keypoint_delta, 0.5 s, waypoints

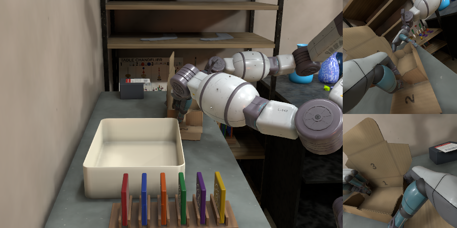R 64 475 1561, -8 63 -77, -99 -1 10, 119, tips 22 -24 147, 30 138 150, 6 127 155. L 33 473 1375, -11 96 25, 13 26 -96, 0, tips 21 -53 151, 24 -72 156, 9 -56 78. Base. Camera 504, 0 32 95, 100 -1 0

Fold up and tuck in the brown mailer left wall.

R499506497503499501503502500t497515503i499475508m500491501 L499507502501501498501501498t500510501i499494499m500500501 B500500500
